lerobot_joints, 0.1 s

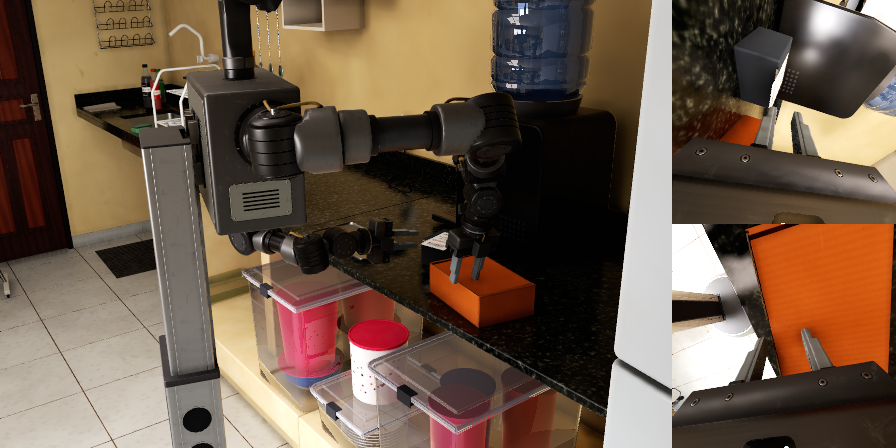R joints 94 11 -124 88 -46 12 -108, 526 -74 91, -7 21 -98, 99 12 -5, 48. L joints 2 17 -60 111 68 -19 -90, 493 163 105, 99 9 -12, 12 6 99, 22. Torso joints 930. Camera -165 -1418 749, 26 91 -33, 96 -29 -3
{"right_j1.pos": 93.8, "right_j2.pos": 11.2, "right_j3.pos": -123.8, "right_j4.pos": 87.5, "right_j5.pos": -46.3, "right_j6.pos": 11.9, "right_j7.pos": -108.5, "right_grip.pos": 44, "left_j1.pos": 2.2, "left_j2.pos": 16.5, "left_j3.pos": -60.4, "left_j4.pos": 110.5, "left_j5.pos": 67.6, "left_j6.pos": -19.0, "left_j7.pos": -89.7, "left_grip.pos": 20, "t1.pos": 929.9}

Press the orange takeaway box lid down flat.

{"right_j1.pos": 93.6, "right_j2.pos": 11.2, "right_j3.pos": -124.0, "right_j4.pos": 87.4, "right_j5.pos": -46.3, "right_j6.pos": 11.9, "right_j7.pos": -108.5, "right_grip.pos": 44, "left_j1.pos": 2.7, "left_j2.pos": 16.0, "left_j3.pos": -59.9, "left_j4.pos": 104.6, "left_j5.pos": 65.8, "left_j6.pos": -17.1, "left_j7.pos": -84.1, "left_grip.pos": 20, "t1.pos": 929.7}
